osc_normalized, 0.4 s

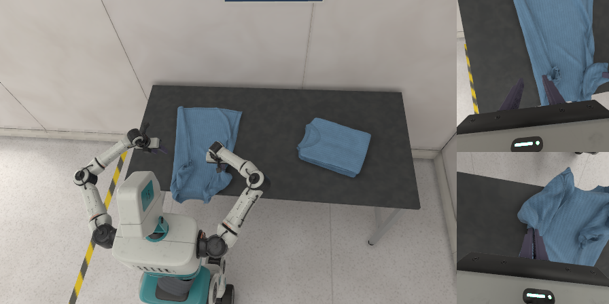R 542 -175 888, 14 2 -99, 0 100 2, 4. L 576 158 971, 26 -18 -95, -1 -98 18, 51. Base. Camera -326 -461 2553, 50 14 -86, 11 -99 -9

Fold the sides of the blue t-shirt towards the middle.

[0.026, 0.271, 0.126, 0.057, 0.005, 0.000, 0.92, 0.000, 0.000, 0.000, 0.000, 0.000, 0.000, 0.21, 0.000, 0.000, 0.000]
